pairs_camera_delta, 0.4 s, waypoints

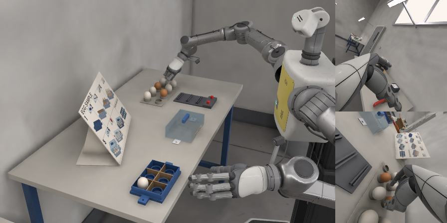R 10 -184 2097, -39 69 61, -49 40 -77, 30, tips 13 19 134, 16 83 135, 7 47 80, -11 44 71. L 94 157 882, -85 0 52, 52 -15 84, 104, tips 9 10 133, 25 -112 135, 7 -113 135, -11 -113 131. Base. Camera 936, 1 -88 -48

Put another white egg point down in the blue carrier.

R: position x=-1 y=+33 z=+15 rotation rx=+0.0 ry=+0.2 rz=+0.6 grip=+1 thumb thumb_x=+0 thumb_y=-1 thumb_z=+0 middle middle_x=+0 middle_y=+0 middle_z=+0 ring ring_x=+0 ring_y=+0 ring_z=+0 | L: position x=+0 y=+0 z=+0 middle middle_x=+0 middle_y=+0 middle_z=+0 | base forward=+0 left=+0 turn_left=+0.0
